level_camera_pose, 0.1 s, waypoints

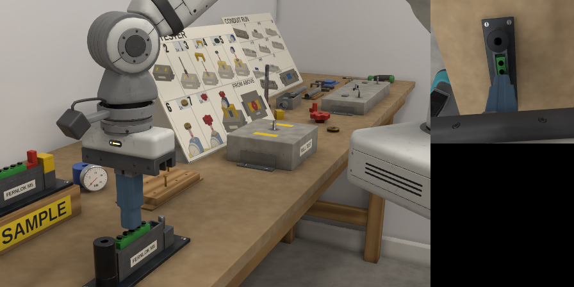R -107 287 644, 0 100 1, -88 0 47, 0. Camera 362, 0 28 96, 100 0 0
R473572411500600501412500547000

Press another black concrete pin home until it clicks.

R472574410499600501412499547000
